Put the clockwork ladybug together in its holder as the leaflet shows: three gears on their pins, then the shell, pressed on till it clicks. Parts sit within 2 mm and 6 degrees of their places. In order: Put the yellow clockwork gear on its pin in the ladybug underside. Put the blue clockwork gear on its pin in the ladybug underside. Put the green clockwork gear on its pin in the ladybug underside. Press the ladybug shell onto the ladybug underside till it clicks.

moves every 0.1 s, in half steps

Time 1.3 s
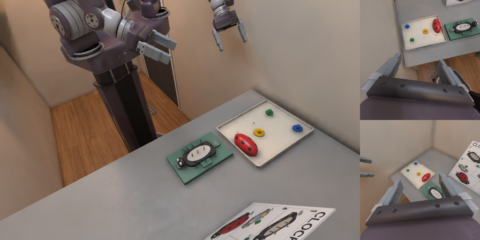C544 R484570400585550485488491401094e417476420 L544601463526573436403518482094e504495501

R500502500 L500502500
B500496500
B500486500
B500474500
B500462500
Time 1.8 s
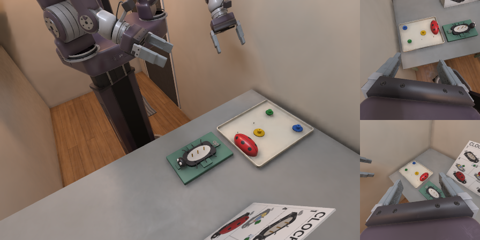C544 R480570394585550485488491401094e414476415 L540601457525573436403518482094e500495496

B500452500
B500444500
B500440500
B500439500
B500441500
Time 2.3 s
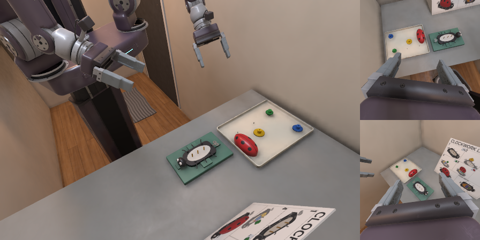C544 R460570368585550485488491401094e395476390 L519601431526573436403518482094e482495472

B500446501
B500454501
B500464500
B500476500
B500489500
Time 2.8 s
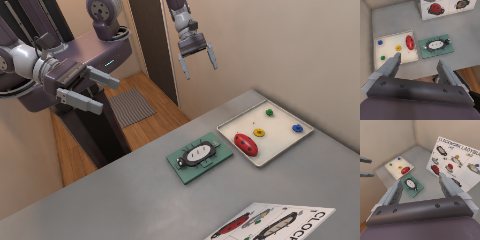C544 R447570351586550485488492401094e381476372 L507601415526573437403519482094e467495454

hold
hold
hold
hold
hold
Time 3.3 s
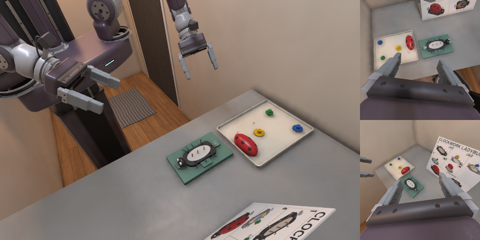C544 R448570352585550485488491401094e381476372 L507601415526573436403518482094e467495454

hold
hold
R494502492500504500500 L508500497499496501500
R485502480500508500500 L520496491497492500492
R472502462500516500500 L535490484494486500500
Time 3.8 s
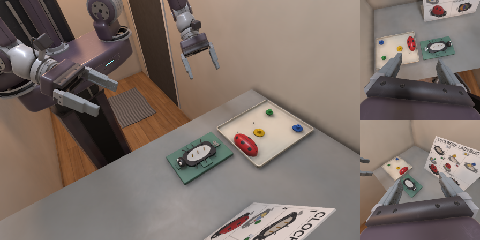C544 R445570349585550481484491402094e380476372 L510600414528572436404517477086e468495453

R462502444500522500500 L552486478492480500488
R453502430500528500500 L567482470489474500500
R446502420500534500500 L579478467487470502492
R442504416500536500500 L583476466487468502500
R440504418499536501500 L583476466487466499491
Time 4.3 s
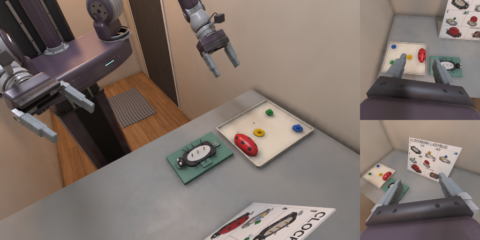C544 R432570329577549459457492410094e376476369 L531595405543566438413511451061e471497448

R446502426499534501500 L583476466486466500500
R454502439500528500500 L584476467486466500492
R467504457500520500500 L583476469487468499500
R480504472499514501500 L580478469489468500494
R490502487 L570490473489470500500
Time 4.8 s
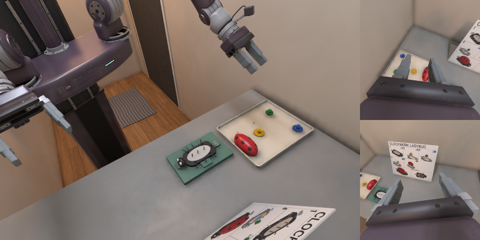C544 R423570316567549445440491420094e374476366 L553589396560559446432503427046e475501440

L556502479492476500500
L534514488494486500500
L511518497
L501512501
hold
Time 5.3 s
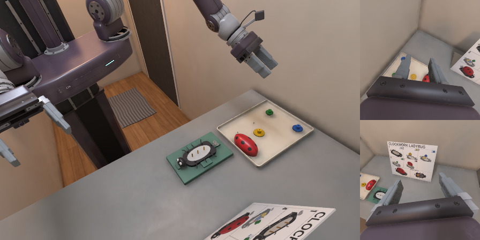C544 R422570316567549444440491420094e374476367 L560591393564558450438500421046e479506437

hold
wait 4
R497502500 L497504500
hold
hold
hold
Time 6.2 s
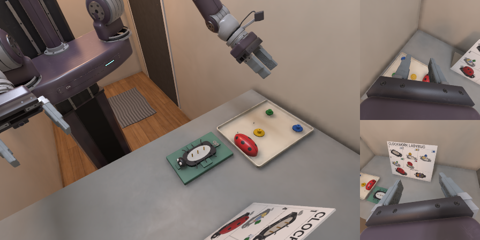C544 R422570316567549444440491420094e374476367 L559592393564558450439500421046e479507437

R500504500 L499504501
R500512500e501508499 L500512500e501508499
R499522501e500518500 L500522500e500520500
R499532501e500528500 L499532501e499530499
R499540501e501536496 L499540501e500536500
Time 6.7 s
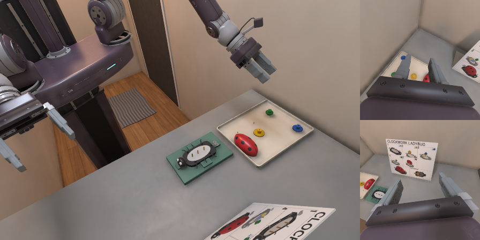C544 R422576316567549444440491420094e375481366 L559597393564558450439500421046e479511437

R500548500e505542489 L497548500e503544497
R499550499e503542491 L499546499e501544499
R497546500e500542500 L500544500e500542500
R499542501e499540504 L499542501e500540500
R499542501e500538503 L499540501e500540500
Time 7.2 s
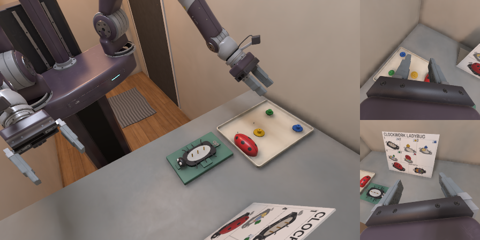C544 R422588316567549444440491420094e375493364 L559610393564558450439500421046e479523437

R499542501e499540501 L500540500e499540499
R499544501e499540501 L500542500e499542499
R500544500e499540501 L499544501e500542500
R500544500e500540500 L499544501e500542500
R499540501e499538504 L499540501e499540499
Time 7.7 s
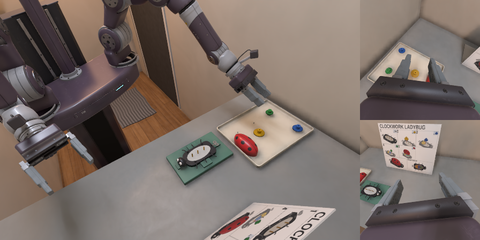C544 R422600316567550444440491420094e375504364 L559622393564558450439500421046e479535437

R499540501e497538503 L499540499e499538499
R497542500e500538500 L499542499e500540500
R499542499e499538501 L499542501e500540500
R500540500e499538504 L499538501e500538500
R499540501e500538503 L500538500e499538499
